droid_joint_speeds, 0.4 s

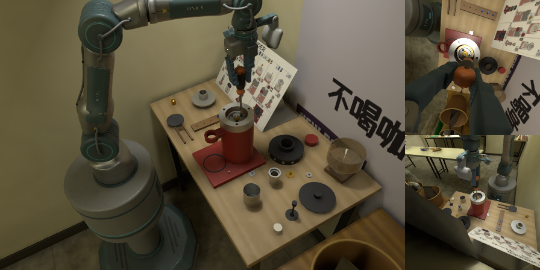R joints 8 13 82 0 84 77, 538 -76 378, 1 -1 -100, 100 8 1, 31. Torso joints 62. Base. Camera 206 -814 980, 15 67 -73, 94 -32 -10

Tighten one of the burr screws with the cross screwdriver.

[0.03, 0.00, -0.01, -0.01, 0.04, 1.08, 0.76, 0.000, 0.000, 0.000, 0.000]
